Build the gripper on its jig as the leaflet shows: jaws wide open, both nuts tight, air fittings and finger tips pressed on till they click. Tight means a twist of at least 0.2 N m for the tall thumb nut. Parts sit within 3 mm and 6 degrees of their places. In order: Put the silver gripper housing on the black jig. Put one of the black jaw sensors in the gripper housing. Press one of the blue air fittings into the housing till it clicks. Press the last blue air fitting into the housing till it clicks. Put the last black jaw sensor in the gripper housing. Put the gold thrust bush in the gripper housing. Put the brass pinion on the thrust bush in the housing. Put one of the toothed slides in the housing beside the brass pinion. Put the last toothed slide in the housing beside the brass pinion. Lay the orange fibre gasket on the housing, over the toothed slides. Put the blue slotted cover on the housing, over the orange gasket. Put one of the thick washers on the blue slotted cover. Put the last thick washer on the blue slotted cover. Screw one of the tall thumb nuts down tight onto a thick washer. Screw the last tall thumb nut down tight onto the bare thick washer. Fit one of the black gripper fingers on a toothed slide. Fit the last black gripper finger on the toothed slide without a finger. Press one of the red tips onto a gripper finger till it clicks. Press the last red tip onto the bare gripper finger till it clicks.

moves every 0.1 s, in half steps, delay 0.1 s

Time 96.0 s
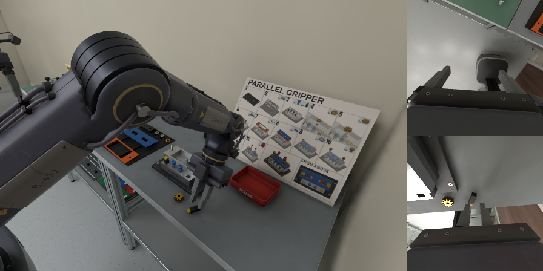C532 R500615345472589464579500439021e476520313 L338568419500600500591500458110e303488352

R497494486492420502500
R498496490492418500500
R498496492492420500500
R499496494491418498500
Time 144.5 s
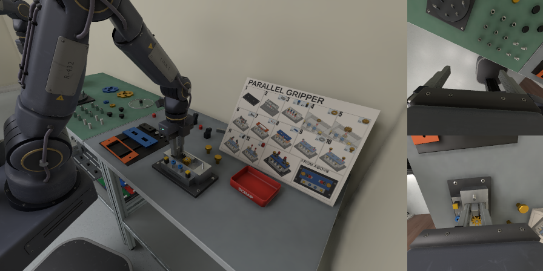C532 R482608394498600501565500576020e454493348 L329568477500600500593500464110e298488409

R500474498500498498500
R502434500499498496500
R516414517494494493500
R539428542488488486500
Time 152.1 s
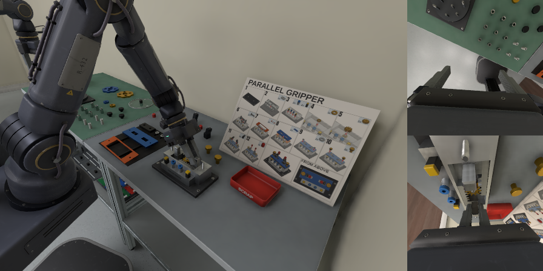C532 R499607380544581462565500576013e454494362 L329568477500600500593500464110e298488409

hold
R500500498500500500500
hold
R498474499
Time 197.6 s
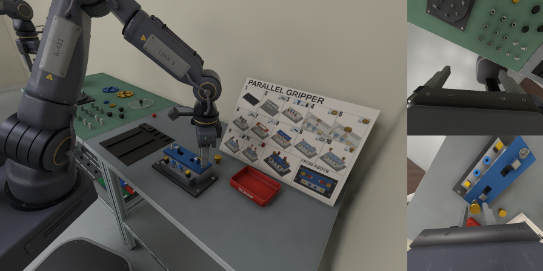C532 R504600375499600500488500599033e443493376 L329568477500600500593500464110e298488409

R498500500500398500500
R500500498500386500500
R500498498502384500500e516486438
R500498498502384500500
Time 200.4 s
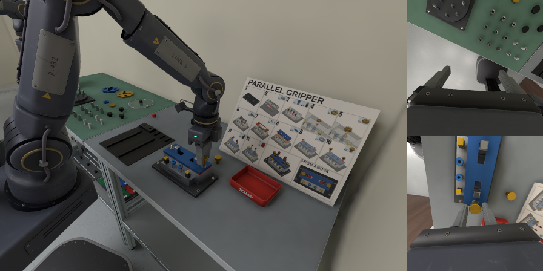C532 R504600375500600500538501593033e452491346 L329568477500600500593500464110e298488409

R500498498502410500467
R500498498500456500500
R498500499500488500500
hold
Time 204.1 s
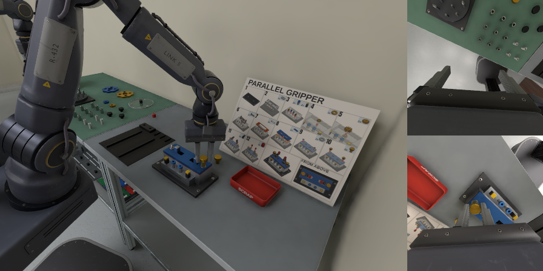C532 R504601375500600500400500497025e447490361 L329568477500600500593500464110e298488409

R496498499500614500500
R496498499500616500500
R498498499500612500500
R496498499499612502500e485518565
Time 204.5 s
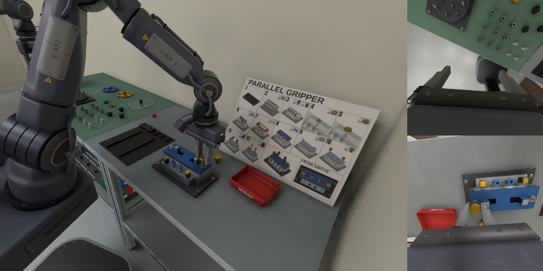C532 R504601375500600500431500572025e445491369 L329568477500600500593500464110e298488409

R496498499499612502500e480534595
R496498499498596500500e479544606
R498498499498574500500e483550597
R495498497498564500500e485564598
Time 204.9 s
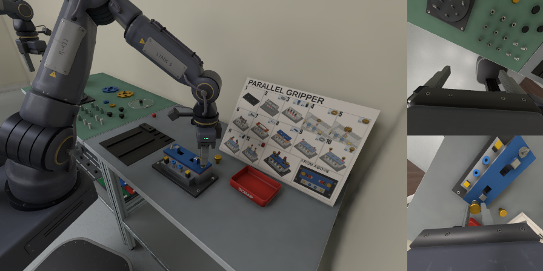C532 R504601375500600500498500600025e441497386 L329568477500600500593500464110e298488409

R498498499498550500500e488574595
R498498499498526500500
Re498522525
hold
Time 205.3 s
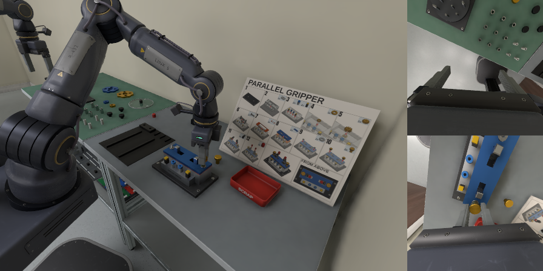C532 R504601375500600500527500596025e439509402 L329568477500600500593500464110e298488408

hold
R498498499500500500510
R498498499500500500508
hold
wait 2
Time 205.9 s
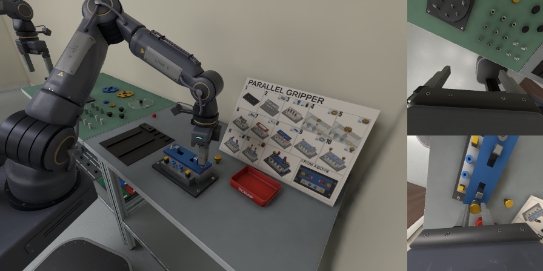C532 R504601375500600500527500596025e439509403 L329568477500600500593500464110e298488409

hold
R499498496500478500500
R499500496500432500500
R498500499500394500500
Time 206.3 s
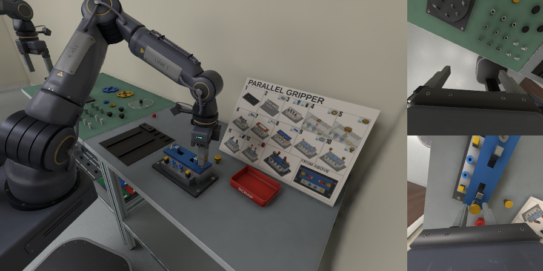C532 R504601375499600500521500598033e439509402 L329568478500600500593500464110e298488409

R498500499500382500500
R500498498500376500500
R500498498502378500500
R500498500502378500500
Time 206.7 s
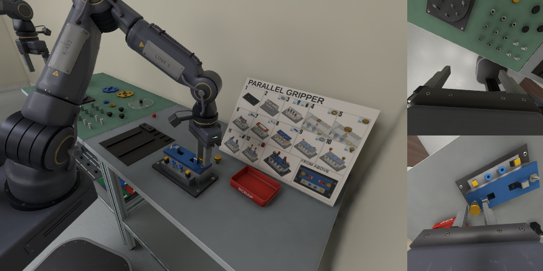C532 R504601375499600500444500583033e440500392 L329568477500600500593500464110e298488409

R500498498502378500500
R500498498500378500500
R500498498500378500500
R498498499500380500500
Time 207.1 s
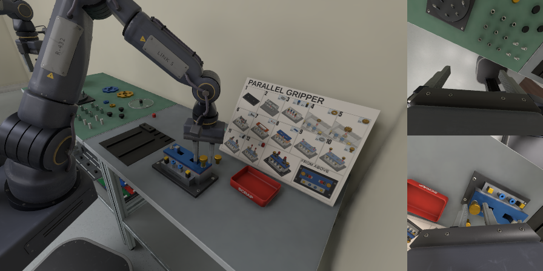C532 R504601375500600500400500507033e443494378 L329568477500600500593500464110e298488409

R500498498502380500500
R498500499502378501500
R500500498500380502500
R500498498500378500500
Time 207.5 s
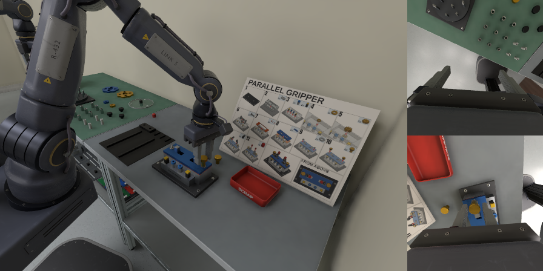C532 R504601375499600500431500428033e446491366 L329568477500600500593500464110e298488409

R500498498502378500500
R498498499502380500500
R498498499500378500500
R498498499500380500500
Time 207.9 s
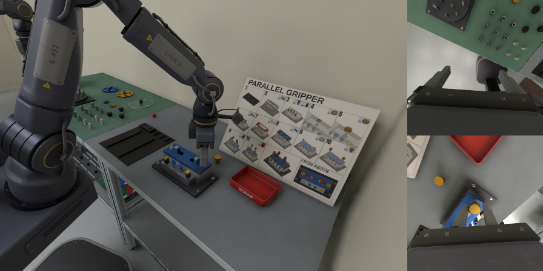C532 R504601375499600500513500401033e448490358 L329568477500600500593500464110e298488409

R500498498500380500500
R500498498502378500500
R498500500502378500500
R498500499500378500500
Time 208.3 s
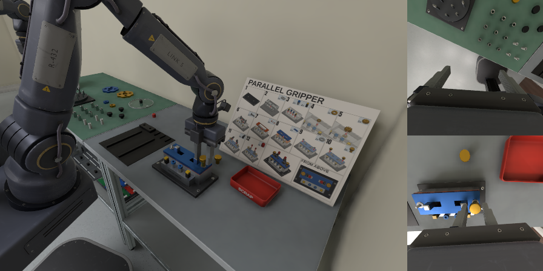C532 R504601375500600500585500447033e450490353 L329568477500600500593500464110e298488409

R498498499500380500500
R500498498500376500500
R500498498500380500500
R500498498500376500500
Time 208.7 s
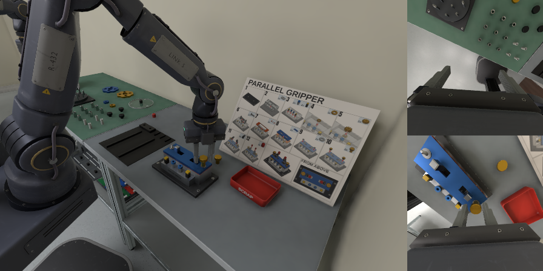C532 R504601375499600500595501532033e451490350 L329568477500600500593500464110e298488409

R500498498502380500500
R500498498502378500500
R498500499502378500500
R498500500500402500467
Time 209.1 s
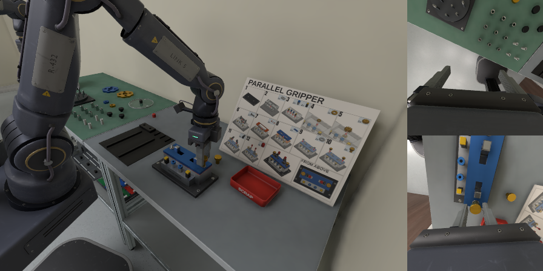C532 R504601375500600500534500594033e451491348 L329568477500600500593500464110e298488409

R498498499500448500500
hold
hold
R500500500500500500500
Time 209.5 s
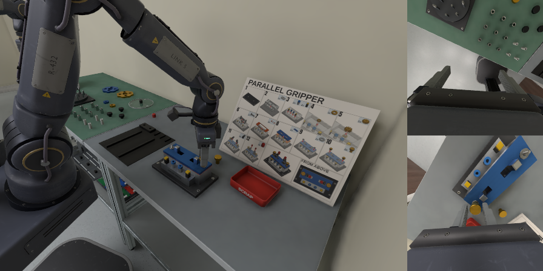C532 R504601375500600500490500599033e452491347 L329568477500600500593500464110e298488409

hold
hold
hold
R500500498500546500500
R500500498500592500500e496500515
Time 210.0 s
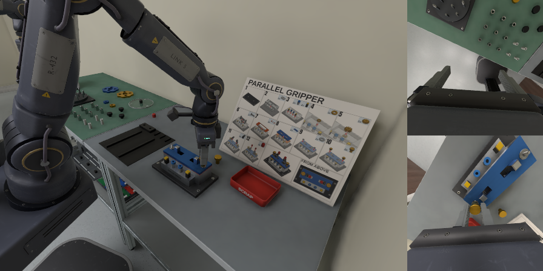C532 R504601375500600500490500599025e452491347 L329568477500600500593500464110e298488409

R500500498498612500500
R500500498498616500500
R500500498498614500500
R499500496498616500500
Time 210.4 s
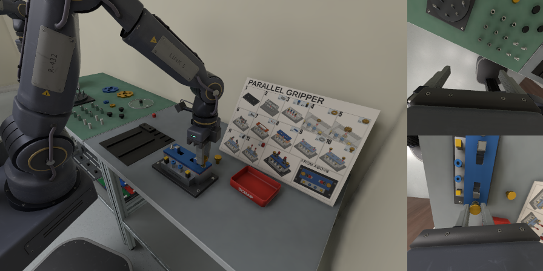C532 R504601375500600500559500581025e451491349 L329568477500600500593500464110e298488409

R499500496498612500500
R499500496498616500500
R497498497498614500500
R497498497499614502500
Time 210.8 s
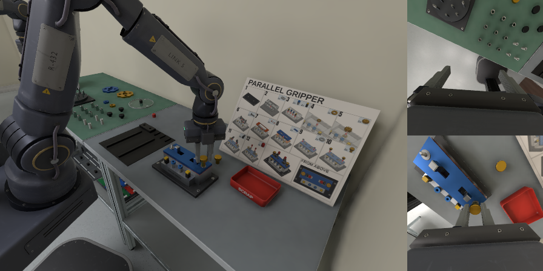C532 R504601376500600501600500510025e450490351 L329568477500600500593500464110e298488409

R497498497499614502500
R497498497499612502500
R495498497499616502500e494500526
R495498497499614502500
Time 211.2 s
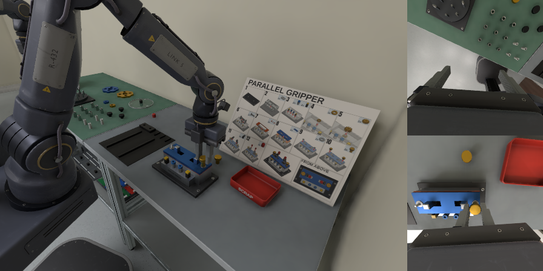C532 R504601376500600500574500433025e449490354 L329568477500600500593500464110e298488409

R495498497499614502500
R495498497500612502500
R495498497500614500500
R494498499498614500500
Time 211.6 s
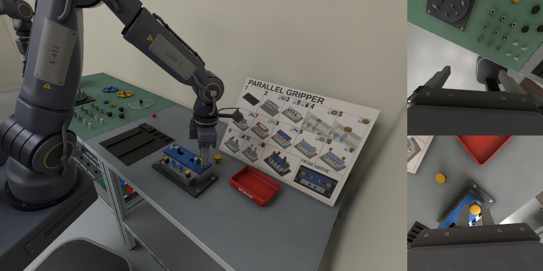C532 R504601375500600500500500400025e448490359 L329568477500600500593500464110e298488409

R494498499498616500500e488504542
R494498499500616500500
R494498499499614502500
R496498501499616502500
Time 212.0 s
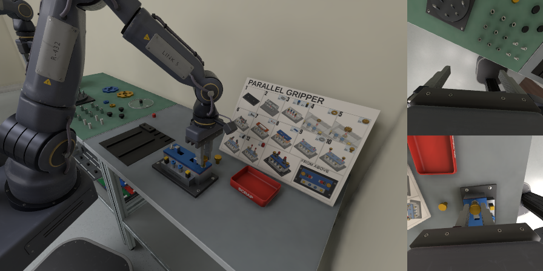C532 R504601375500600500426500433025e445491366 L329568477500600500593500464110e298488409

R496498501500614500500
R496498501500614500500
R496498501498614500500e486524567
R496498501498612500500
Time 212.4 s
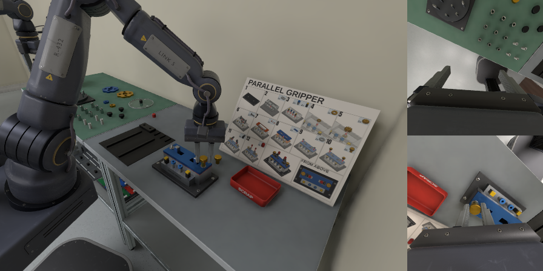C532 R504601375500600500401500511025e443493377 L329568477500600500593500464110e298488409

R498498500498612500500
R498498500500614500500
R498498500500612500500
R498498499500614500500
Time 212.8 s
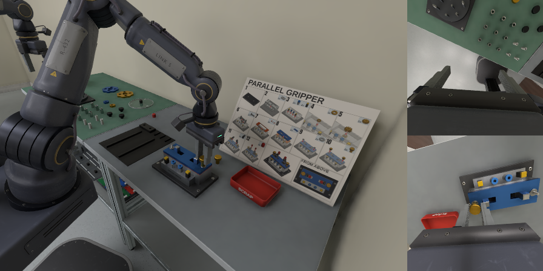C532 R504601375500600500441500581025e440499390 L329568477500600500593500464110e298488409

R500498498498616500500
R500498498498606500500e494562569
R500498498498568500500e495554555
hold
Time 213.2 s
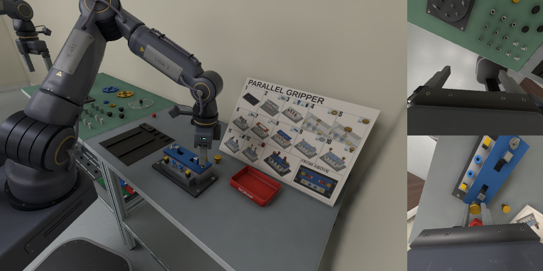C532 R504601375499600501518500598025e439509402 L329568477500600500593500464110e298488409

hold
hold
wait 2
R500498498500500500510
R500498498500500500508
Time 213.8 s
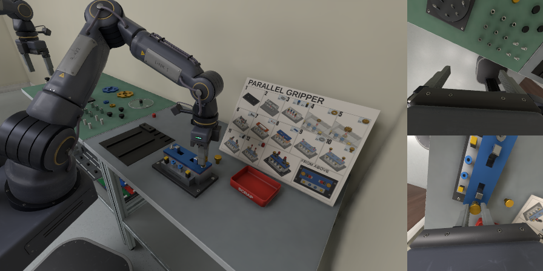C532 R504601375499600500529500596025e439512405 L329568477500600500593500464110e298488409

hold
hold
hold
hold
